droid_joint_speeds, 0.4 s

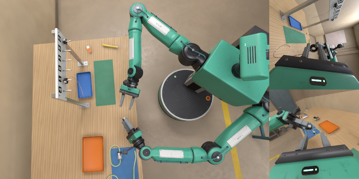R joints 90 100 -93 135 -141 22 58, 527 -387 265, 91 30 -28, 29 -95 -11, 46. L joints 81 -10 -79 49 150 -54 163, 602 -337 266, -35 -92 -16, -50 3 87, 29. Torso joints 581. Camera 568 -289 1261, -15 -11 -98, -58 82 0

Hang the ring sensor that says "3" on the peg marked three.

[0.03, -0.19, -0.08, -0.07, -0.28, 0.02, 0.25, 0.58, -0.05, -0.04, 0.13, -0.05, -0.04, -0.05, 0.09, 0.83, 0.000]
